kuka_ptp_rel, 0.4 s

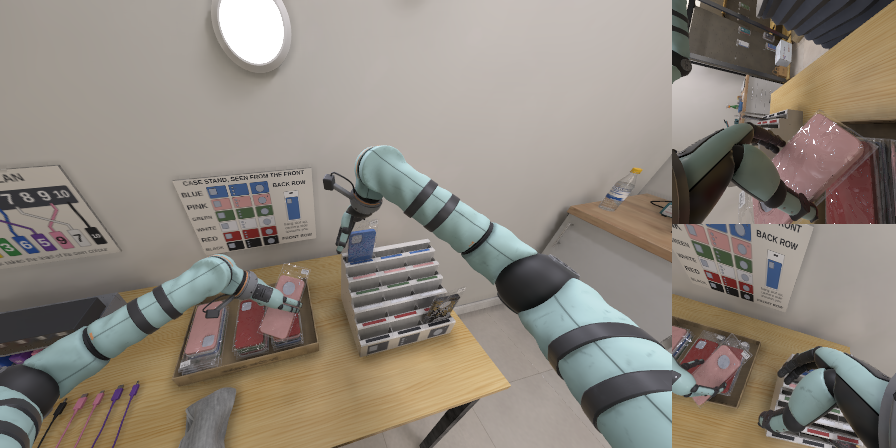R joints 81 22 -44 76 110 -118 110, 504 44 339, -45 30 -84, 89 3 -46, 46, tips 12 10 105, 20 68 105, 5 68 105. L joints 30 56 -32 107 104 -67 -59, 461 196 156, 47 -9 -88, 19 98 1, 76, tips 12 4 105, 18 -84 105, 3 -84 105. Torso joints 327. Base. Head 6 32. Camera 109 11 675, 82 9 -57, 11 -99 0

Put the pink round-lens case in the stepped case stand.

R: PTP_REL {A1 3.35, A2 -10.50, A3 -2.04, A4 -17.05, A5 -2.86, A6 2.24, A7 5.78}
R: GRIP(46.2)
L: PTP_REL {A1 -3.21, A2 1.93, A3 3.38, A4 6.60, A5 0.75, A6 0.21, A7 -12.48}
L: GRIP(61.3)
